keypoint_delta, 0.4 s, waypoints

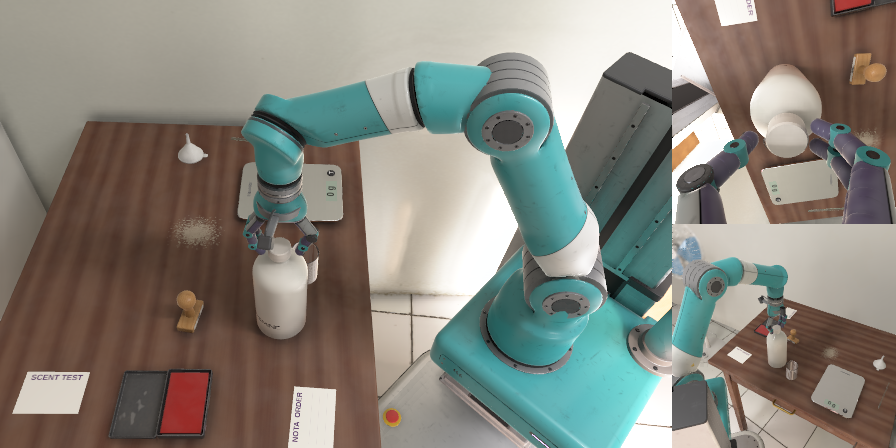R -44 659 519, 0 100 0, -99 0 13, 43, tips 0 -29 122, 10 29 123, -10 28 123. Camera 873, 5 76 65, 100 -6 0

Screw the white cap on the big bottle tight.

R500499502489500552511501448t500500500i500500500m500501500
